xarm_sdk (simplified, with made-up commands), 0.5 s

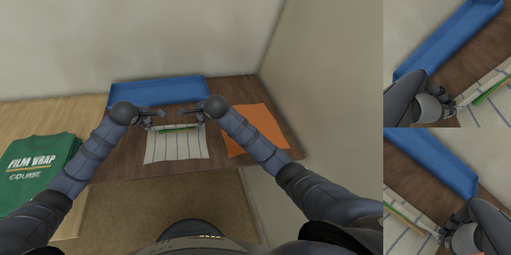R 549 -77 72, 1 0 -100, 100 9 1, 0, tips 14 37 125, 20 51 126, 4 50 126, -12 47 121, -27 49 110. L 546 142 72, 0 0 -100, -100 5 0, 0, tips 16 -40 126, 21 -52 126, 5 -49 127, -13 -47 121, -28 -49 109. Base. Head -5 53. Camera 123 -6 605, 60 -5 -80, -8 -100 0
right.set_servo_cartesian([548.9, -77.5, 72.4, 179.6, -0.2, 95.0])
right.set_gripper_position(0)
right.move_thumb(14.3, 37.3, 125.0)
right.move_index(20.1, 50.6, 125.7)
right.move_middle(3.9, 49.7, 125.6)
right.move_ring(-12.3, 47.3, 121.3)
right.move_little(-27.3, 48.6, 109.5)
left.set_servo_cartesian([545.6, 142.2, 71.7, -179.8, 0.0, -92.9])
left.set_gripper_position(0)
left.move_thumb(16.1, -39.6, 126.3)
left.move_index(21.4, -52.3, 126.2)
left.move_middle(5.1, -49.1, 126.5)
left.move_ring(-12.6, -46.6, 121.5)
left.move_little(-27.7, -49.0, 109.3)
base.move(0.0, 0.0, 0.0)
head.move(-4.6, 53.3)

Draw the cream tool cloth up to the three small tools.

right.set_servo_cartesian([527.2, -78.0, 27.3, 179.9, -0.2, 95.1])
right.move_thumb(17.8, 66.5, 112.2)
right.move_index(19.4, 34.1, 118.6)
right.move_middle(4.7, 43.0, 122.4)
right.move_little(-28.0, 49.4, 108.7)
left.set_servo_cartesian([524.0, 142.3, 27.0, -180.1, 0.0, -93.0])
left.move_thumb(18.0, -72.5, 112.1)
left.move_index(19.3, -33.9, 118.8)
left.move_middle(4.9, -40.2, 121.7)
left.move_ring(-12.6, -47.3, 121.5)
left.move_little(-27.7, -49.3, 109.0)
